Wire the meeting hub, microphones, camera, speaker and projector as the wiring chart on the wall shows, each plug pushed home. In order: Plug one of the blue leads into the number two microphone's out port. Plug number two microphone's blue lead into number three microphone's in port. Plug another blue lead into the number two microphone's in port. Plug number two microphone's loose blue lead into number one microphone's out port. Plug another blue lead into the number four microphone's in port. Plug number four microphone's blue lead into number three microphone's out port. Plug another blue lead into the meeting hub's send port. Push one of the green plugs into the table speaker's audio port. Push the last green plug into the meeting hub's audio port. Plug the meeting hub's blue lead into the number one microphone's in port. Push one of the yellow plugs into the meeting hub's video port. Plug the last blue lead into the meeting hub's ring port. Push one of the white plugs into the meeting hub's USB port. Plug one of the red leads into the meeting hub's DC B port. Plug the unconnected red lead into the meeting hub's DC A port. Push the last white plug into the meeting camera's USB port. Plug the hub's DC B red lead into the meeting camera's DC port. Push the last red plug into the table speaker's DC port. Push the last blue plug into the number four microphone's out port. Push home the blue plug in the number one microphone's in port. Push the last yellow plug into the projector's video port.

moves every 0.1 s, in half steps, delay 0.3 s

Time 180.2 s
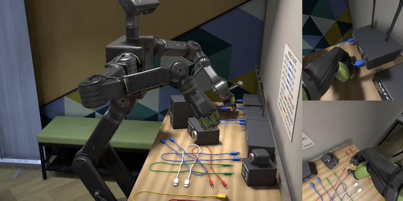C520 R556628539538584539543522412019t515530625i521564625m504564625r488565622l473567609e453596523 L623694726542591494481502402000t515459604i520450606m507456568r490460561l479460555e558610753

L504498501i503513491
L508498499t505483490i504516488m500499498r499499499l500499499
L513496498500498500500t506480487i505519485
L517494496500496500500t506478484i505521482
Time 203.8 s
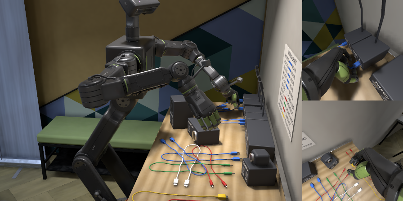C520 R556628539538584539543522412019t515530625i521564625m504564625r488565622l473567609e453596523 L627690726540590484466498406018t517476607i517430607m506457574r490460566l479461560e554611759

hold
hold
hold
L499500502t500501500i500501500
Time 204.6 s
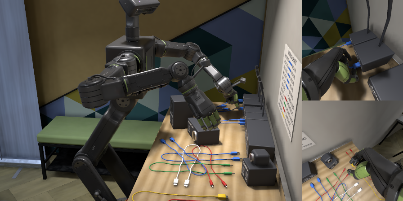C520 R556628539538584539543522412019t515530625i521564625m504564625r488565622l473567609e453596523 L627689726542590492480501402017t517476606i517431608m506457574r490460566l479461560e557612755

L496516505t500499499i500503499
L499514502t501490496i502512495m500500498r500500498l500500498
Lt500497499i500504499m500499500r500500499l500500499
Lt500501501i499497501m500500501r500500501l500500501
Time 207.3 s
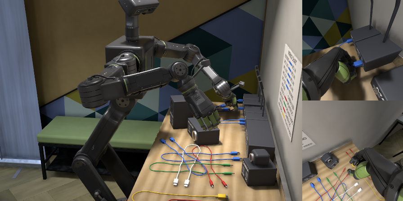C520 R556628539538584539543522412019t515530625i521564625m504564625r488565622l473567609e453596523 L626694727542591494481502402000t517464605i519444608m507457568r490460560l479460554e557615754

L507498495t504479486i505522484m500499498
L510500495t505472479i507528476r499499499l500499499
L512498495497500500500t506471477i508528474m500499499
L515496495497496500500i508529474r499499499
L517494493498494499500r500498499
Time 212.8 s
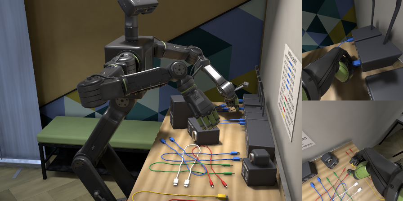C520 R555628540538584539543522412019t515530625i521564625m504564625r488565622l473567609e453596523 L627694725541591499492503400000t512457604i518439609m507455563r490457556l478458551e560617747

L500500503498516499500t505511502i500497499m500502508r500502505l501502508
L496500505497512500500t505511503i499495499m500501507r500501504
L492498509499508502500t505511503i499495500m499500505r500500502
L492498506t504509503i499498500r500500502
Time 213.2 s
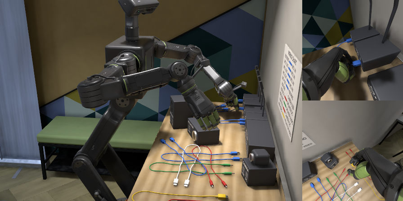C520 R555628539538584539543522412019t515530625i521564625m504564625r488565622l473567609e453596523 L627694725542591495484503401000t514461604i518440608m507456568r490459560l479460554e559616750

L496498505500502500500t502505501r500500502
Lt499499500i500501500r500500502
Lt498496499r500500502
hold
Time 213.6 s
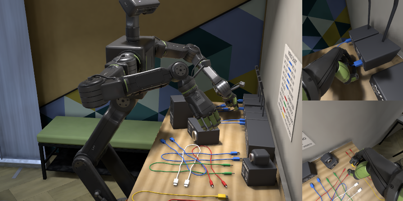C520 R556628539538584539542522412019t515530625i521564625m504564625r488565622l473567609e453596523 L626694726541591493479502402012t519473607i518435608m506457574r490459563l479461559e557615754

hold
hold
L493480502t500505500i500496500
L486462504498496499500
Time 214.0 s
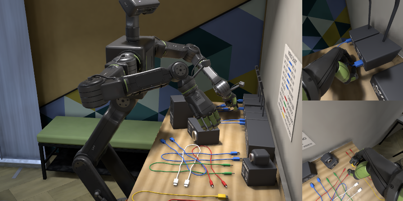C520 R556628539538584539543522412019t515530625i521564625m504564625r488565622l473567609e453596523 L626694727541591493479502402009t517470606i518436608m506457574r490459566l479461559e556615754

L475446510496486499500t500504500
L464444517495476503500
L450466539498472509500
L439496558502472513500e476488527
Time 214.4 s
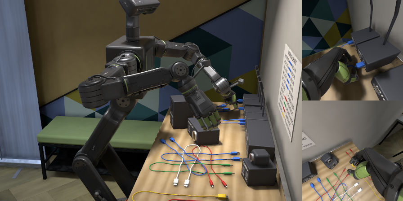C520 R556628539538584539543522412019t515530625i521564625m504564625r488565622l473567609e453596523 L624689727542590493481501402015t517474606i518432608m506456574r490459566l479461559e555613756

L437514567505472504500e472494529
L443522559504476493500
L462530538502484491500
L483530517
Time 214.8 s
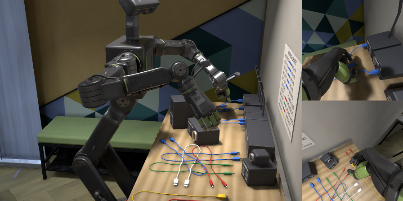C520 R556628539538584539543522412019t515530625i521564625m504564625r488565622l473567609e453596523 L613684737538593501502500400016t517475606i518432608m506456574r490459566l479461559e551609762

L496520502501498498500
hold
hold
hold
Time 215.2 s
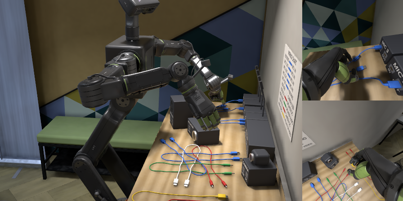C520 R556628539538584539543522412019t515530625i521564625m504564625r488565622l473567609e453596523 L606690744542591506511501401016t517475606i518432608m506456574r490459566l479461559e547611765

L497498503
hold
hold
hold
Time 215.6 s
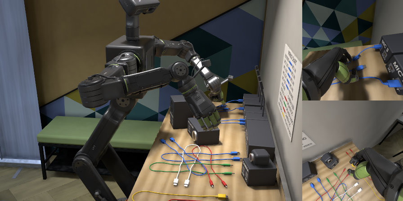C520 R556628539538584539543522412019t515530625i521564625m504564625r488565622l473567609e453596523 L607691743542591506511502401016t517475606i518432608m506456574r490459566l479461559e548611765

L498488499
L497478500
L497482500
L497496500
L498508499
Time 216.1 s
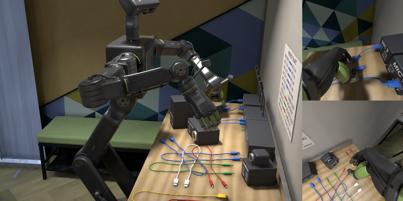C520 R556628539538584539543522412019t515530625i521564625m504564625r488565622l473567609e453596523 L607689743542591506511502401016t517475606i518432608m506456574r490459566l479461559e547611765

L498514499
L499510502
hold
hold
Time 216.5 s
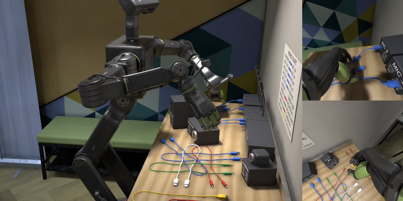C520 R556628539538584539543522412019t515530625i521564625m504564625r488565622l473567609e453596523 L606689743542591506511502401016t517475606i518432608m506456574r490459566l479461559e547611765

L497498500
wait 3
L510510501500506500500t500498500i500501500
L523522501500510500500t500492497i501508497m500500499r500500499l500500499
L529532504500510500500t500497500i500503500m501500500r500500501l500500501
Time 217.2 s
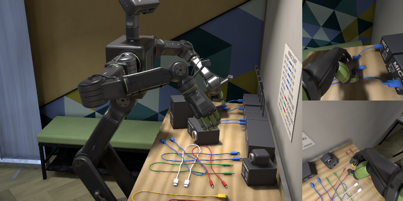C520 R556628539538584539543522412019t515530625i521564625m504564625r488565622l473567609e453596523 L606690743542591506511502401016t517475606i518432608m506456574r490459566l479461559e548611765

L527536502498510499500t501489496i502510495m500500499r500500499l500500499
L517532502t500502501i499498501m500500501r500500501l500500501
L504526501500504500500
L499522502
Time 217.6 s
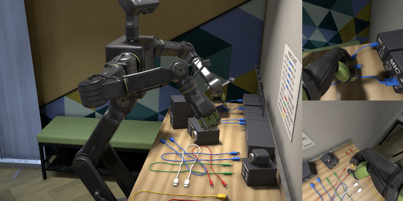C520 R556628539538584539543522412019t515530625i521564625m504564625r488565622l473567609e453596523 L611695743542591504506502400008t517470605i518437606m506456573r490460565l479461559e549613763

L499518502
L499510502t500501501
hold
hold
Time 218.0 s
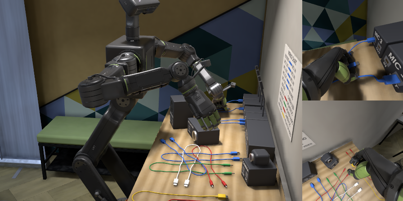C520 R556628539538584539543522412019t515530625i521564625m504564625r488565622l473567609e453596523 L613701743542591502502501400010t518471606i518435607m506456574r490460566l479461560e550616761

hold
hold
L499502502t499496501i500504501
L500502503
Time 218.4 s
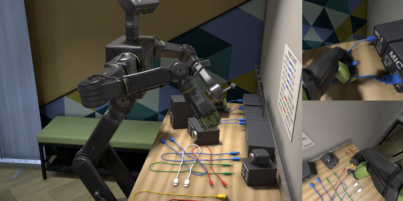C520 R556628539538584539543522412019t515530625i521564625m504564625r488565622l473567609e453596523 L613702743542591502502501400011t518471606i518435607m506456574r490460566l479461560e550617760

Lt500496500i501505500
L502502504t500497500i501506500
hold
L499502504t499499499i500503498
Lt500491496i501509495m500500498r500500497l500500498
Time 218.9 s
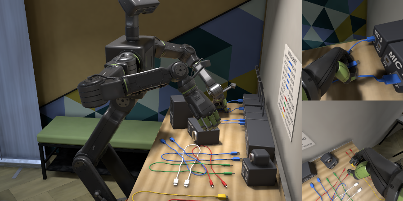C520 R556628539538584539543522412019t515530625i521564625m504564625r488565622l473567609e453596523 L613702743542591502502501400007t518469607i518438608m506457574r490460566l479461560e550617760

Lt501484492i503515491m500500497
Lt501483491i503516490m500500497r500500497l501500497
Lt501483491m500500497r500500497l501499497
Li503517490m500500497
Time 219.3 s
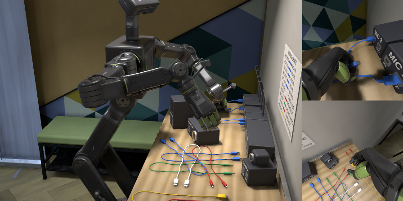C520 R556628539538584539543522412019t515530625i521564625m504564625r488565622l473567609e453596523 L614702743542591502502501400005t518468606i518441608m506457574r490460566l479461560e550617760

Lt501483491m500500497r500500497l500500498
L497498503m500500497r500500497l500500498
L497486500
L497468497500498503500t502482490m500500497r500499497l500499498
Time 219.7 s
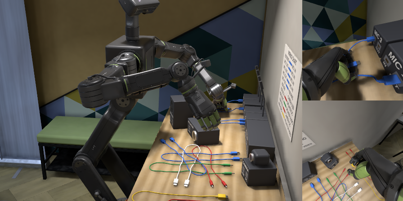C520 R556628539538584539543522412019t515530625i521564625m504564625r488565622l473567609e453596523 L614702743542591502502501400004t518467606i520441608m506456570r490459562l479460556e550617760

L497442482501496508500t501486493i502514492m500500497l500499498
L496426465502494513500t501491496i501510495r499499498l500499498
L494426442508498509500i502510494m500499498r499499498l500499498
L493434425511504502500t501489494i503512493e536482465
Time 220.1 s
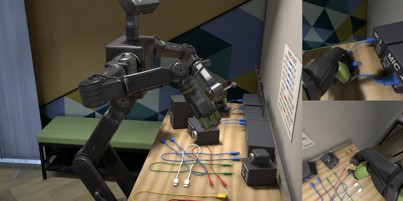C520 R556628539538584539543522412019t515530625i521564625m504564625r488565622l473567609e453596523 L613699743541591502503501400004t518467607i519441609m506456566r491459559l479460554e550615761

L491448418512514489500t501487493i502514492r500499499
L488464416508522478500t502485492i502515491m500499499r500499500
L484500417497526485500t502484492i500516490
L483532425490524499500t502488494i500512492r500499500
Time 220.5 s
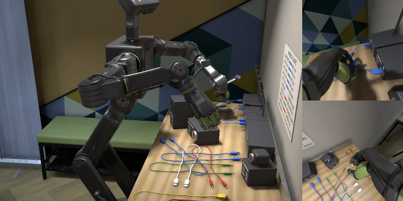C520 R556628539538584539543522412019t515530625i521564625m504564625r488565622l473567609e453596523 L612685732536593507504506400004t518467607i520441609m506456563r490458556l478458551e555611757

L490552444489518506500t501490495i502510494r500499499
L500558463491510508500t501489494i501512493
L504548483493506505500t501491496i499510494
L502534494t502489495i502512493
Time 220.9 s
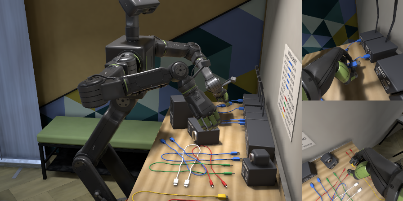C520 R556628539538584539543522412019t515530625i521564625m504564625r488565622l473567609e453596523 L610684714545589500487507401004t518467607i519441609m506455563r490457556l478458551e559613751

L500516500t501490495i502511494
L499504502t501492496i501510495
hold
hold
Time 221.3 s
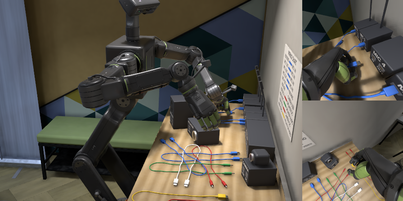C520 R556628539538584539543522412019t515530625i521564625m504564625r488565622l473567609e453596523 L610694708542591494482502402004t518467607i519441609m506455563r490457555l478458551e560617747

hold
L514496499500498500500t502487494i502513492m500500501r500500501
L528494498500494500500t502485492i503515490
L538494496500494500500t502484491i503516490
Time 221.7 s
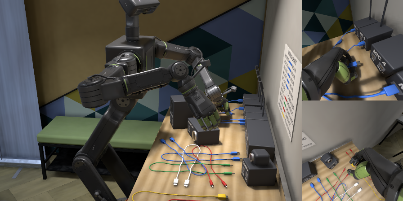C520 R556628539538584539543522412019t515530625i521564625m504564625r488565622l473567609e453596523 L610695708542591494482502402005t518467607i519441609m506455563r490457555l478458551e560618747

L542494494500494500500
L538494496m500500499
L527496497498498499500
L513496501
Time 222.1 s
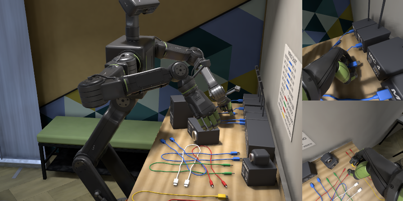C520 R556628539538584539543522412019t515530625i521564625m504564625r488565622l473567609e453596523 L616695708542591495485502401005t518467607i518441609m506455563r490457556l478458551e562618744

hold
L499498502
hold
hold
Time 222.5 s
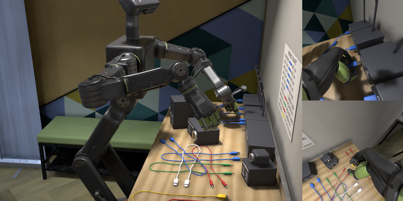C520 R556628539538584539543522412019t515530625i521564625m504564625r488565622l473567609e453596523 L622694707542591496487501401004t518467607i519441609m506455562r490457556l478458551e563618741

L500500500
L501500498
L504500498
L506500500
L507498501
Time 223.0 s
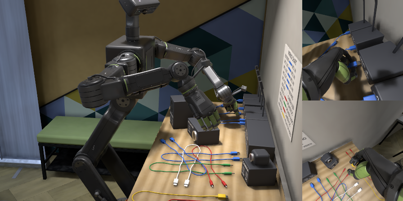C520 R556628539538584539543522412019t515530625i521564625m504564625r488565622l473567609e453596523 L622694706542591496487501401004t518467607i519441609m506455562r490457556l478458551e563618741

L507498501
L507496501
Lt503481489i504519487
L504496501t503478487i504521485
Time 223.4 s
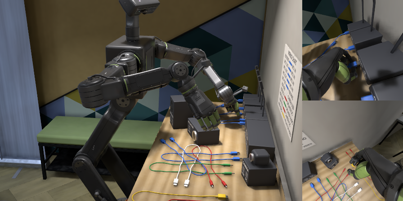C520 R556628539538584539543522412019t515530625i521564625m504564625r488565622l473567609e453596523 L624694706542591496487502401004t518467607i519441609m506455562r490457556l478458551e564618740

Lt504475484i505524482
Lt505473482i507526480
Lt505471479i507528477
Lt505469477i507529475
